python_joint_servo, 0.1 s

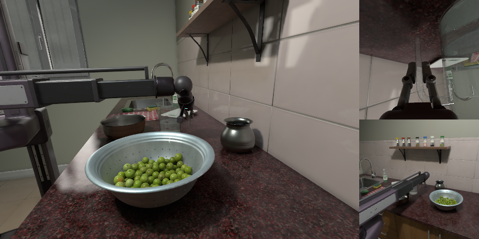R joints -70 170 175 39 -78 -70, 229 856 86, -50 40 -76, -68 -73 6, 9. Torso joints 585. Camera 931 472 293, -87 41 -27, 44 90 -4
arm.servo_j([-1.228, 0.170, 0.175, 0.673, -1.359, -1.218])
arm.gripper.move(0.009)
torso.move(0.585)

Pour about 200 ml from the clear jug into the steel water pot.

arm.servo_j([-1.228, 0.170, 0.175, 0.671, -1.349, -1.224])
arm.gripper.move(0.000)
torso.move(0.592)
